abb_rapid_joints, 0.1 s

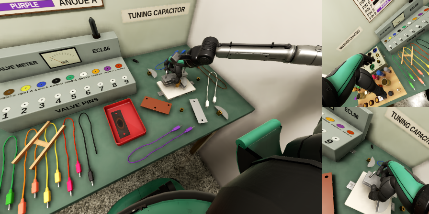R joints 109 82 -119 116 59 -38 52, 507 -307 850, 3 16 -99, 100 1 4, 19, tips 17 23 106, 17 70 108, 6 44 66, -10 41 59, -22 40 54. L joints 85 127 -52 140 105 -65 20, 320 378 1071, 0 0 -100, -100 0 0, 96, tips 15 12 123, 21 -106 124, 4 -106 125, -13 -107 122, -28 -104 102. Torso joints 222. Base. Head -28 47. Camera 133 -37 1261, 49 -32 -81, -46 -89 7
T_ROB_R: MoveAbsJ [109.4,81.7,-119.0,115.7,59.1,-37.6,51.6], vmax, fine, tool0;
T_ROB_R: g_MoveTo 19.3;
T_ROB_R: Set_thumb [16.8,22.6,106.5];
T_ROB_R: Set_index [16.8,70.0,108.0];
T_ROB_R: Set_middle [6.5,43.8,66.4];
T_ROB_R: Set_ring [-9.9,41.3,59.5];
T_ROB_R: Set_little [-21.6,40.3,53.8];
T_ROB_L: MoveAbsJ [85.0,127.5,-51.7,140.2,104.8,-65.3,19.7], vmax, fine, tool0;
T_ROB_L: g_MoveTo 96.0;
T_ROB_L: Set_thumb [15.1,12.0,123.1];
T_ROB_L: Set_index [21.1,-105.7,124.2];
T_ROB_L: Set_middle [4.0,-106.2,125.3];
T_ROB_L: Set_ring [-12.5,-106.9,121.5];
T_ROB_L: Set_little [-28.1,-104.4,102.2];
Set_torso [222.0];
Set_base [0.0,0.0,0.0];
Set_head [-27.6,47.0];

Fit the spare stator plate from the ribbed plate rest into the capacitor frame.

T_ROB_R: MoveAbsJ [109.2,81.6,-119.0,115.6,58.9,-37.5,51.7], vmax, fine, tool0;
T_ROB_R: g_MoveTo 19.0;
T_ROB_R: Set_thumb [17.3,22.1,106.5];
T_ROB_R: Set_middle [6.5,43.8,66.8];
T_ROB_R: Set_ring [-10.0,41.5,59.4];
T_ROB_R: Set_little [-21.3,40.3,53.6];
Set_base [-0.1,0.0,0.0];
